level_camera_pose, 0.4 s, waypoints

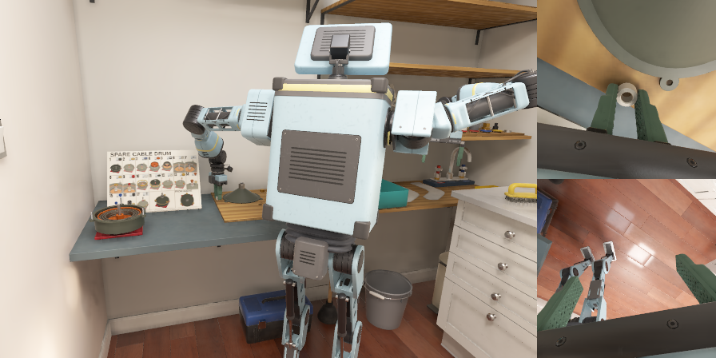R 675 242 1273, 0 100 0, 90 0 -43, 110. L -245 527 1638, 0 100 -1, 60 -1 -80, 22. Base. Camera 1359, 1 25 97, 100 -3 0
R669561568500600500590500457110 L439632659500600499560499420022 B500500500

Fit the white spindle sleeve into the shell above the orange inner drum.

R669560568 L438618648500600499560499420010
